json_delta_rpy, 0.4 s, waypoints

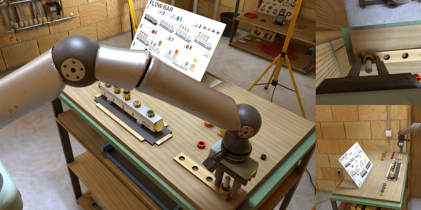R 546 -426 51, 0 0 -100, -2 100 0, 38. Base. Camera 84 -653 668, 55 59 -59, 74 -67 2

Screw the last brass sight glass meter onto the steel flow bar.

{"arm": {"position": {"x": -0.4, "y": 0.2, "z": -2.7}, "grip": 0.00}, "base": {"forward": 0.0, "left": 0.1, "turn_left": 0.0}}
